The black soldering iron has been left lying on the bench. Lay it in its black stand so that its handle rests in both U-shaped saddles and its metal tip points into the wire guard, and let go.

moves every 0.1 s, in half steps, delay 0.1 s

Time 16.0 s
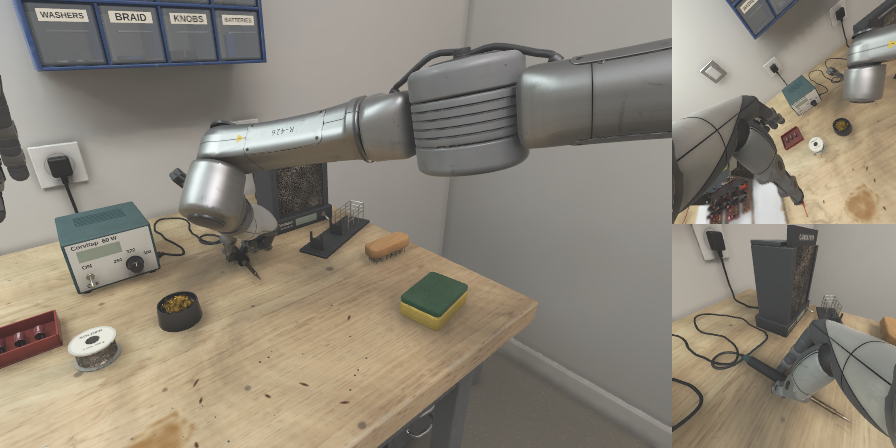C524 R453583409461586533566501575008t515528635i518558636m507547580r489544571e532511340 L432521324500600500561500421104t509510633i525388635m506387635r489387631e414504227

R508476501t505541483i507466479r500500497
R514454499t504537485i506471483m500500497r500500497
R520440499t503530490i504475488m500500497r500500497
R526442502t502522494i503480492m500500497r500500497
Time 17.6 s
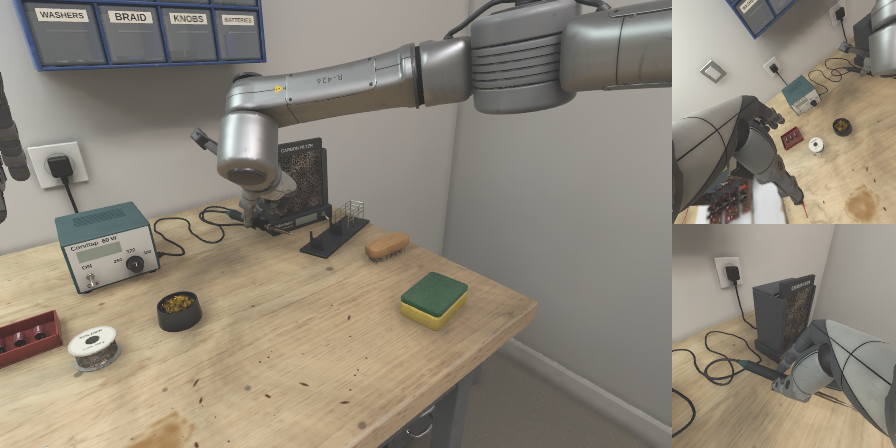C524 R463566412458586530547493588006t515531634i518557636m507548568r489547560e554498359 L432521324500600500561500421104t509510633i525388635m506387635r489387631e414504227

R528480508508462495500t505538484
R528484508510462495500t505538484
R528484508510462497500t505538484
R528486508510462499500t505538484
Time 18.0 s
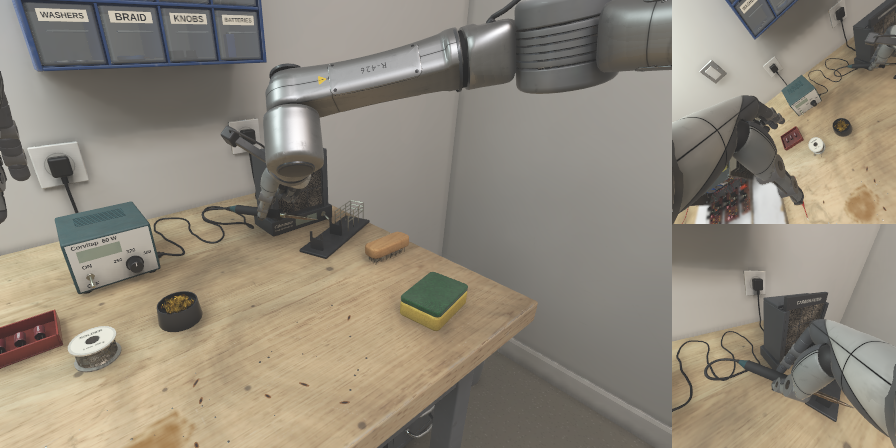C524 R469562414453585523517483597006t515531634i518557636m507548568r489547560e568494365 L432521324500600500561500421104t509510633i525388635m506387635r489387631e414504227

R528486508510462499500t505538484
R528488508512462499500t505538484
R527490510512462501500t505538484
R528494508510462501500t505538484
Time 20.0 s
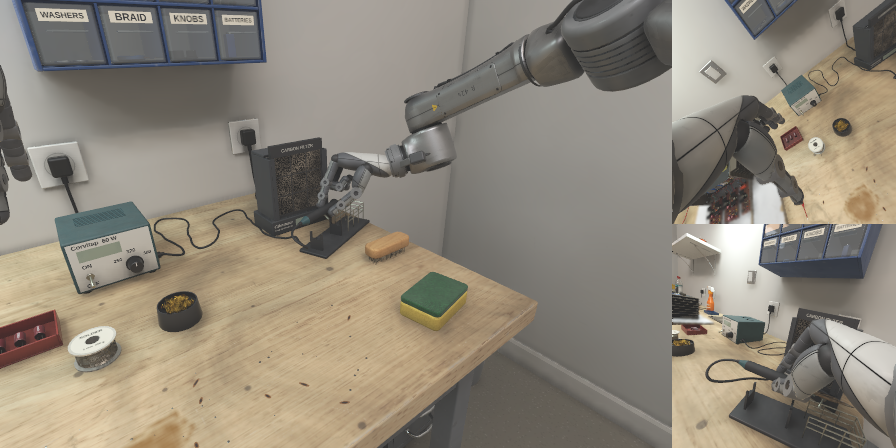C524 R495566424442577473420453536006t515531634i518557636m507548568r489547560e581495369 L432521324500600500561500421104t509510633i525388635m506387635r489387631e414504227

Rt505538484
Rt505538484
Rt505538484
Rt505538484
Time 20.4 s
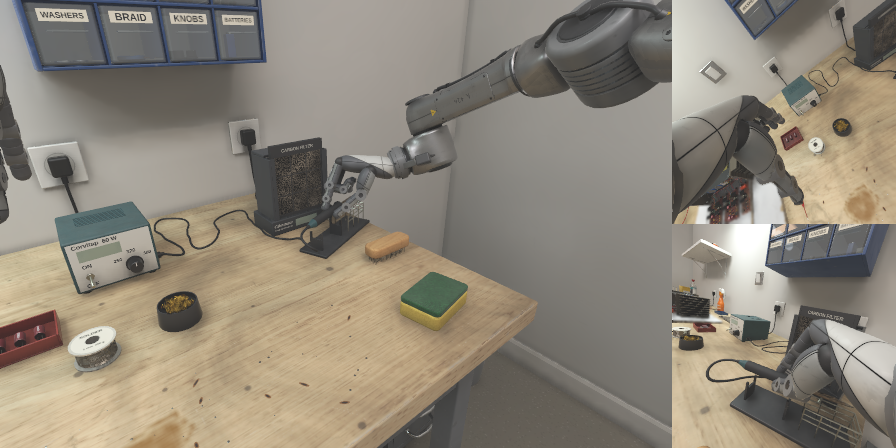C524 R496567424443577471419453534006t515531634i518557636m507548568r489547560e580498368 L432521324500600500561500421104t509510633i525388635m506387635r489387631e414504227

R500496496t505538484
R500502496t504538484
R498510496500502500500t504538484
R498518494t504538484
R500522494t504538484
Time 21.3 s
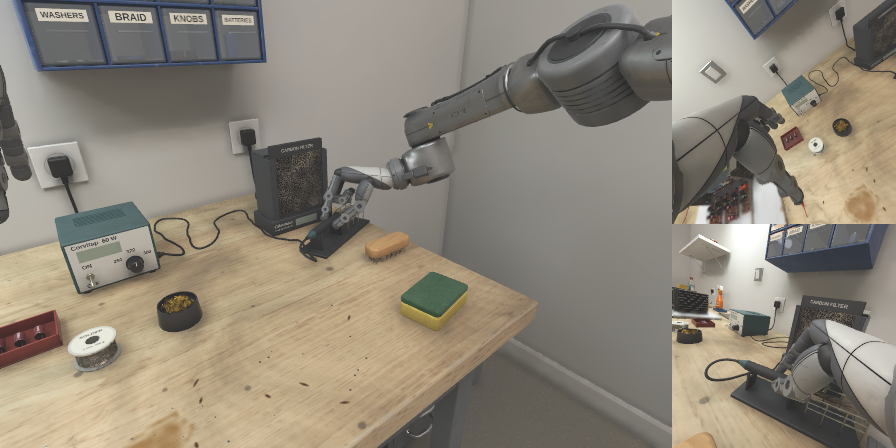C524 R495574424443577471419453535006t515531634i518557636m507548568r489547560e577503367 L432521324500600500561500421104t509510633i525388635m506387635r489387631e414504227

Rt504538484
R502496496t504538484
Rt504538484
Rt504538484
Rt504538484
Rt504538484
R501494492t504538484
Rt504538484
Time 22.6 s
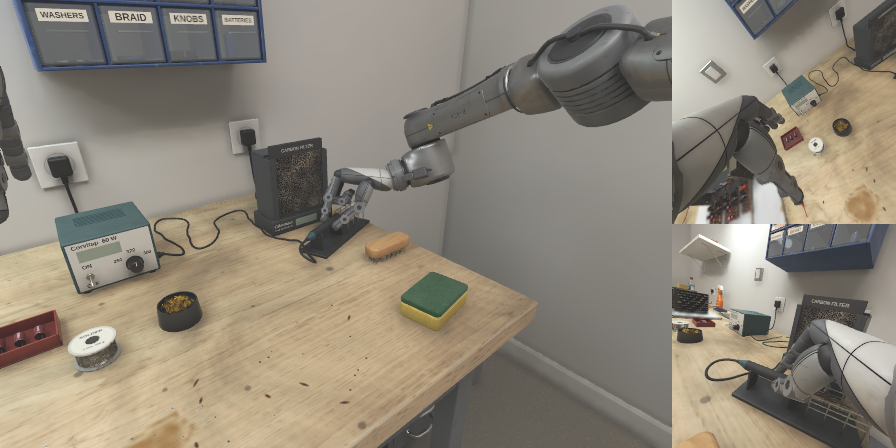C524 R495574424443577471419453535006t515531635i518558636m507548568r489547560e577503367 L432521324500600500561500421104t509510633i525388635m506387635r489387631e414504227

R500506496t500499500i500501500
hold
R502496496
Rt500500499i500500499
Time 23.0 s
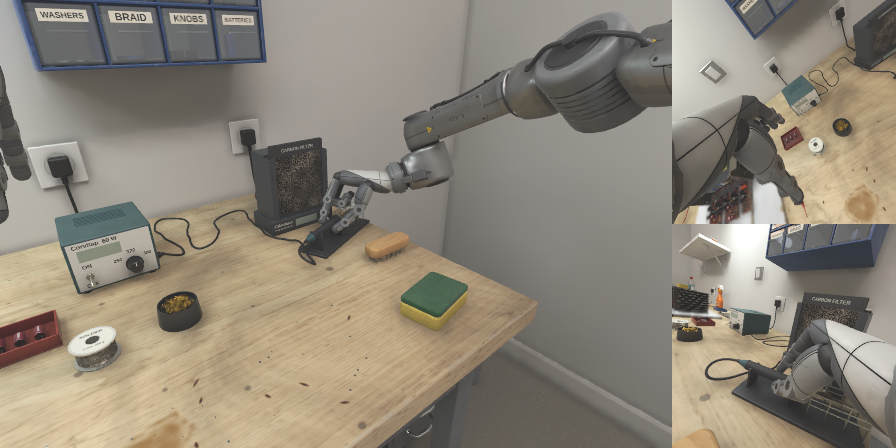C524 R495575424443577471419453535009t515529635i518560636m507548568r489547560e577505367 L432521324500600500561500421104t509510633i525388635m506387635r489387631e414504227

R502494494t500498499i500502499
R502494494t499496499i499508499m500499503r500499503
R502490494t499493500i498514499m500498505r500497506
R507482492t499493500i499515500m500499508r500497507
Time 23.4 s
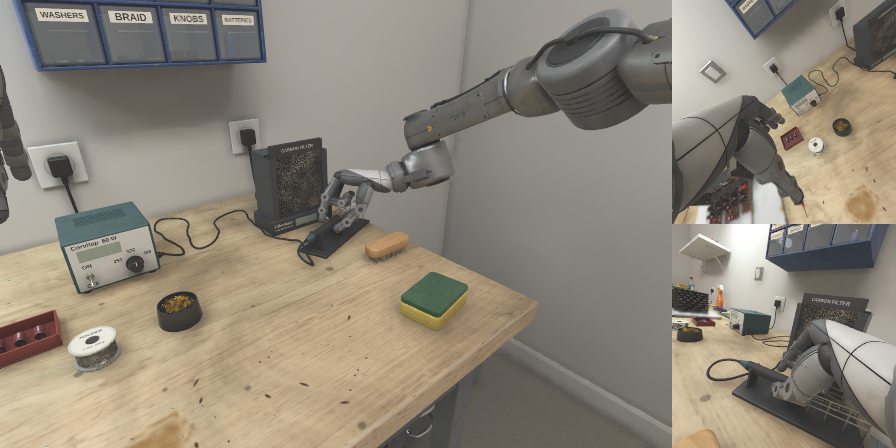C524 R495574423443577471419453535016t514525634i517567635m507547571r489546563e578504367 L432521324500600500561500421104t509510633i525388635m506387635r489387631e414504227

R508470493t499492500i499513500m500500505r500498507
R515454489t499492500i500510500m500500503
R519440485t499491500i500510500m500500502r500500503
R523428479t499491500i500509500m500500504
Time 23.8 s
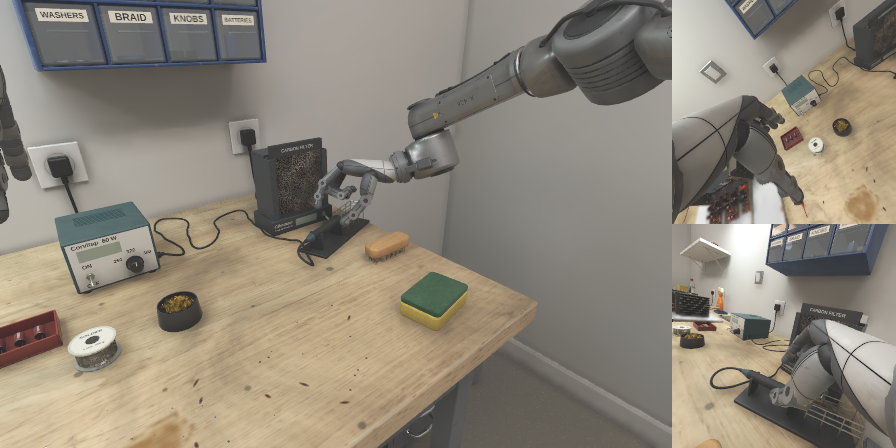C524 R498564421443577472419453535036t513514634i516584635m507547577r489544570e584493369 L432521324500600500561500421104t509510633i525388635m506387635r489387631e414504227

R528422474t499495500m500500504r500500501
R530422470t500499500
R528430472
R524442475t500503500
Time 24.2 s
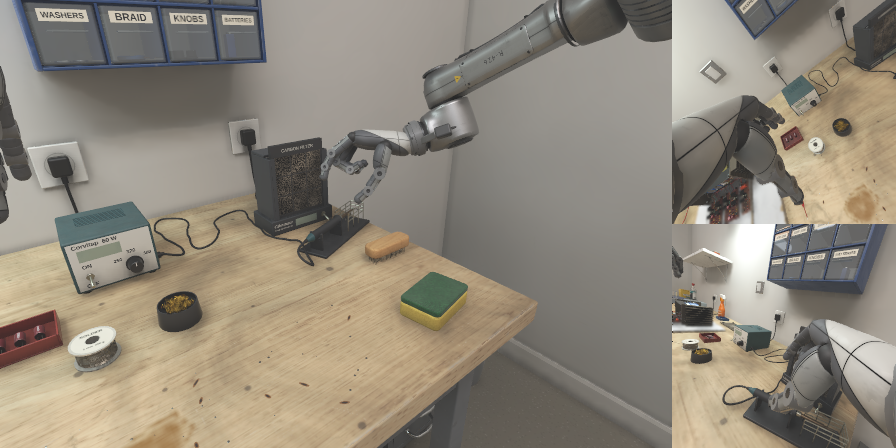C524 R504549416443577472419453535040t512511634i516588635m507547580r489544571e596476369 L432521324500600500561500421104t509510633i525388635m506387635r489387631e414504227

R519456481
R511474487
R502488494
hold
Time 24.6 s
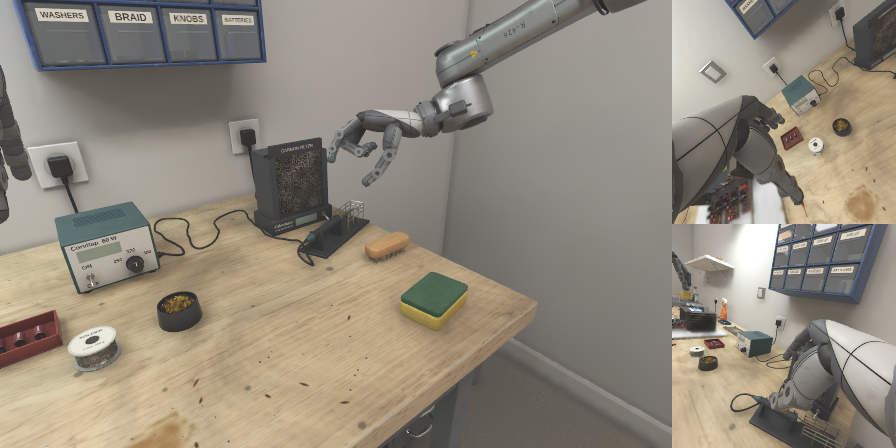C524 R506545414443577472419453535038t512513634i516588635m507547580r489544571e600471368 L432521324500600500561500421104t509510633i525388635m506387635r489387631e414504227

hold
hold
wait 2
R500498498
hold
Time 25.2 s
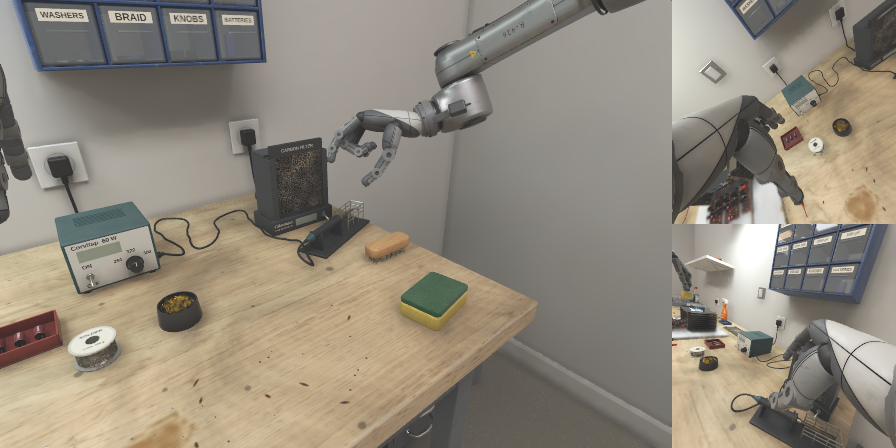C524 R505545415443577471419453535038t512513634i516588635m507547580r489544571e600471368 L432521324500600500561500421104t509510633i525388635m506387635r489387631e414504227

hold
hold
hold
hold
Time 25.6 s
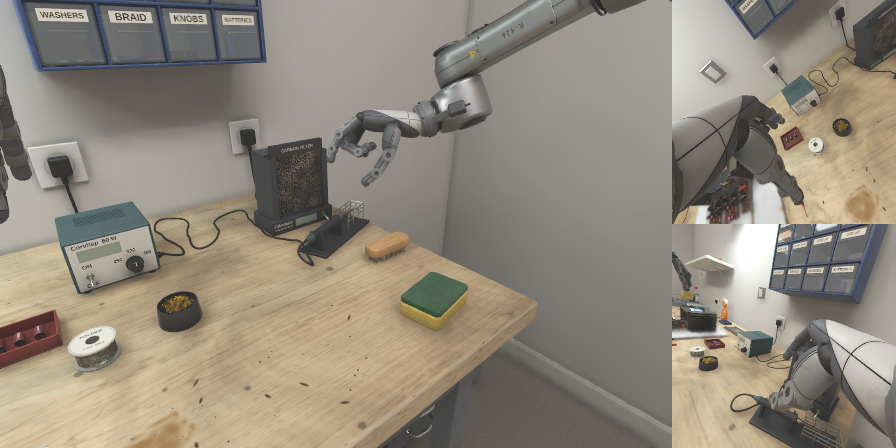C524 R505545415443577471419453535038t512513634i516588635m507547580r489544571e600471368 L432521324500600500561500421104t509510633i525388635m506387635r489387631e414504227

hold
hold
hold
hold
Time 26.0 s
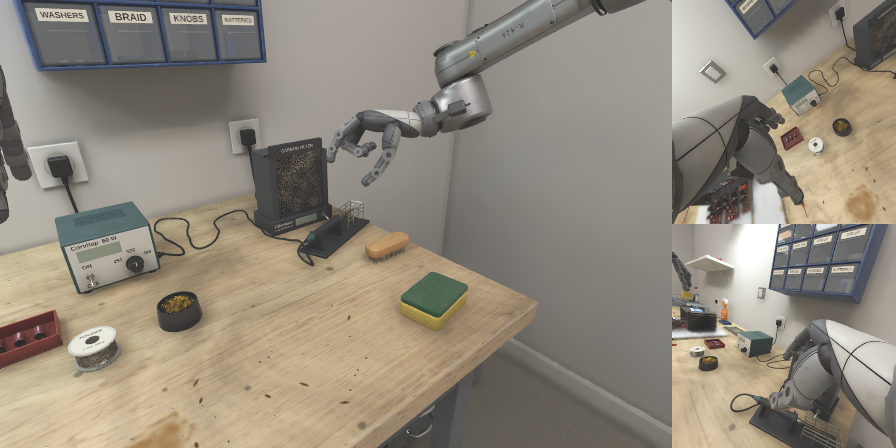C524 R505545415443577471419453535038t512513634i516588635m507547580r489544571e600471368 L432521324500600500561500421104t509510633i525388635m506387635r489387631e414504227

done
